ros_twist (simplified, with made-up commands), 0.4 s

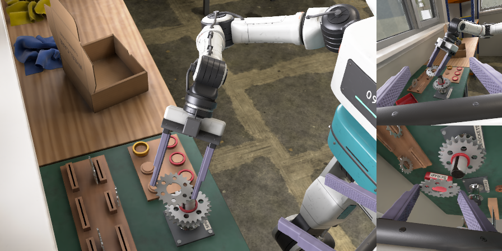R 550 -100 166, 52 42 -74, -75 64 -16, 82. L 398 145 329, 35 -93 -14, -94 -35 -4, 128. Camera 819 542 1099, -29 -62 -73, -91 42 0

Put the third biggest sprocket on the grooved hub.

right_twist: {linear: {x: -0.072, y: 0.001, z: -0.050}, angular: {x: 0.34, y: 0.12, z: -0.34}}
right_gripper: {position: 0.076}
left_twist: {linear: {x: 0.000, y: 0.000, z: 0.000}, angular: {x: 0.00, y: 0.00, z: 0.00}}
left_gripper: {position: 0.128}
